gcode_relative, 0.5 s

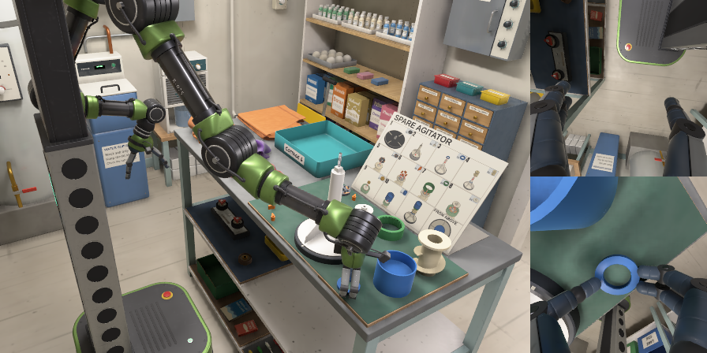R 404 -652 878, 0 0 -100, -67 -75 0, 43, tips 0 -30 129, 12 31 131, -12 29 131. L 152 220 844, 10 0 -99, -99 0 -10, 126, tips 0 75 145, 12 -74 147, -12 -74 147. Base. Camera -195 -1216 1645, 45 74 -50, 86 -50 3

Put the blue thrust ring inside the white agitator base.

T1 G91 G1 X-4.4 Y9.5 Z42.1 A-1.2 B-0.9 C-1.0 S27.7
T1 M100 (index) 0.0 -1.6 0.6
T1 M100 (middle) 0.0 -1.0 0.1
